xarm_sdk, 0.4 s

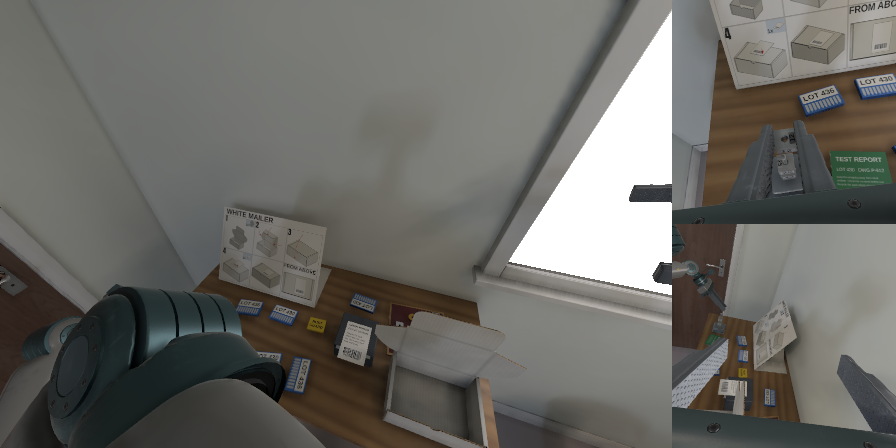R 542 -60 600, -18 93 -33, 95 25 19, 128. L 79 645 166, 65 30 -70, 42 -91 0, 23. Base. Camera 113 60 782, 56 55 -62, 70 -71 0
right.set_servo_cartesian([542.2, -60.2, 600.2, 150.1, -67.8, 132.7])
right.set_gripper_position(850)
left.set_servo_cartesian([79.0, 644.9, 166.1, 179.6, -46.0, 25.3])
left.set_gripper_position(155)
base.move(0.0, 0.0, 0.0)

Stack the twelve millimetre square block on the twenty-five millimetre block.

right.set_servo_cartesian([542.6, -60.1, 600.1, 150.1, -67.8, 132.7])
left.set_servo_cartesian([70.8, 647.2, 164.0, 179.7, -45.8, 26.4])
left.set_gripper_position(0)
base.move(0.1, 0.1, 0.0)
